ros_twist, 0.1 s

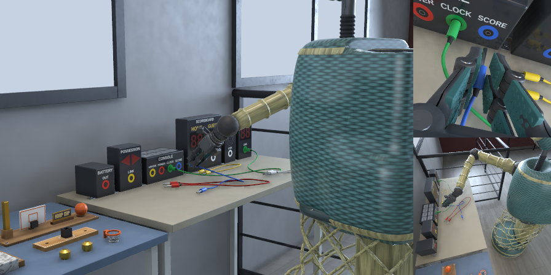R 832 -85 82, 72 14 -68, 19 -98 0, 13. Base. Camera -849 1317 515, 74 -65 -15, -66 -75 0

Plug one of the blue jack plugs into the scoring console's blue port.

twist: {linear: {x: 0.076, y: 0.016, z: -0.034}, angular: {x: 0.00, y: 0.06, z: -0.01}}
gripper: {position: 0.000}
cmd_vel: {linear: {x: 0.000, y: 0.000}, angular: {z: 0.00}}
